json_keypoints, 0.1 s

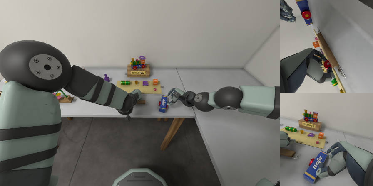R 482 -148 52, 16 57 -81, 97 -26 1, 24, tips 14 14 91, 13 65 92, 5 36 63, -8 34 55. L 549 44 13, 71 42 -57, -50 87 1, 13, tips 14 -21 91, 15 -56 92, 6 -38 54, -8 -36 48. Base. Head 0 47. Camera 133 -2 473, 68 0 -73, 0 -100 0
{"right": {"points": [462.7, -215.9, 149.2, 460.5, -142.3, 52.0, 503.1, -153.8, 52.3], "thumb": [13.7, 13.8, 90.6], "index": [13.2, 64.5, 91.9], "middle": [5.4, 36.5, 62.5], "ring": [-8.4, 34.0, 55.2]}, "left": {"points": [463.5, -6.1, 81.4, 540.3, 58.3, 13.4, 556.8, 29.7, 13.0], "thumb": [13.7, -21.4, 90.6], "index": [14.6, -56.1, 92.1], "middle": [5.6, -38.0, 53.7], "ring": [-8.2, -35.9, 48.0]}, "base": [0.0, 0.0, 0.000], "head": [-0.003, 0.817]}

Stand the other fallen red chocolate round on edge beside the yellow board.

{"right": {"points": [462.9, -215.5, 149.3, 460.6, -142.0, 51.9, 503.4, -153.6, 52.2], "thumb": [13.6, 13.6, 90.7], "index": [13.1, 64.7, 92.0], "middle": [5.5, 36.5, 62.7]}, "left": {"points": [463.7, -5.9, 80.7, 543.7, 52.8, 12.5, 553.7, 35.5, 12.3], "thumb": [14.3, -24.7, 88.8], "index": [15.6, -49.6, 89.1], "middle": [5.6, -38.0, 53.6], "ring": [-8.2, -35.9, 47.0]}}
